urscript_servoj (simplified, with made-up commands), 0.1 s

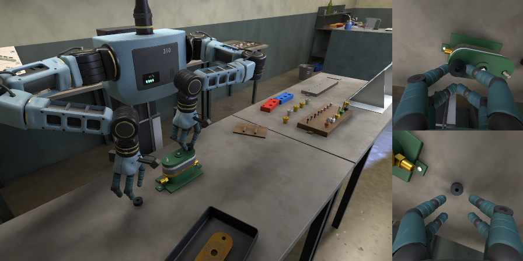R joints 97 78 -116 134 -100 81 -67, 315 -281 66, -9 -6 -99, 57 -82 0, 37, tips 19 -27 131, 19 27 131, -19 27 131, -19 -27 131. L joints 82 10 -90 108 -92 89 17, 306 -53 116, -11 -2 -99, 16 -99 0, 22, tips 18 19 131, 19 -19 131, -19 -6 126, -19 4 126. Torso joints 733. Base. Camera 834 -503 554, -63 60 -49, 70 72 -2
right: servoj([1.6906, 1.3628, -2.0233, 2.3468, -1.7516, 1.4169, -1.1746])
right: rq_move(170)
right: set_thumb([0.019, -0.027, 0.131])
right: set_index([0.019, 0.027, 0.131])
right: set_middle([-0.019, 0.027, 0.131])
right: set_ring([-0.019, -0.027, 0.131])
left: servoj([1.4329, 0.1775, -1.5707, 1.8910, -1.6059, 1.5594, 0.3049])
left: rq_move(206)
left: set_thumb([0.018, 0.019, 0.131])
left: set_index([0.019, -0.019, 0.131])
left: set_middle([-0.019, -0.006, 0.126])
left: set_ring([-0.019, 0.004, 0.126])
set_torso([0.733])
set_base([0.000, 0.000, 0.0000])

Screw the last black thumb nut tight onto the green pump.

right: servoj([1.6903, 1.3636, -2.0235, 2.3459, -1.7516, 1.4162, -1.1763])
left: servoj([1.4607, 0.1594, -1.5916, 1.8748, -1.5858, 1.6050, -0.3349])
left: rq_move(239)
left: set_thumb([0.018, -0.005, 0.120])
left: set_index([0.019, 0.017, 0.111])
left: set_middle([-0.019, 0.014, 0.115])
left: set_ring([-0.019, -0.015, 0.114])
set_base([0.000, 0.000, -0.0001])
